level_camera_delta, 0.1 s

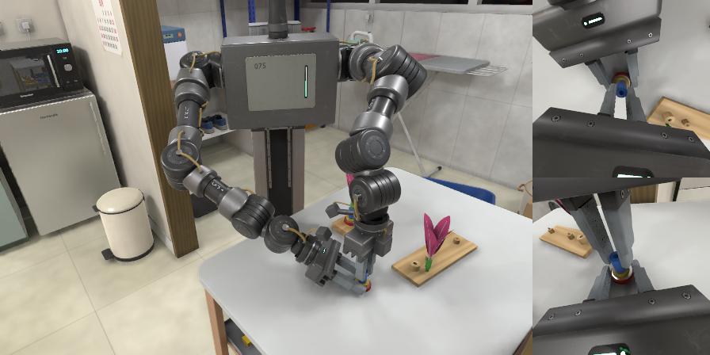R 188 600 586, 85 42 -32, -36 0 -93, 37. L 192 568 583, 0 100 0, 75 0 66, 18. Base. Camera 1396, -2 48 88, 100 4 0

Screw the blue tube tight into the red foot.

R500500500500500500494 L500500500500498500494 B500500500
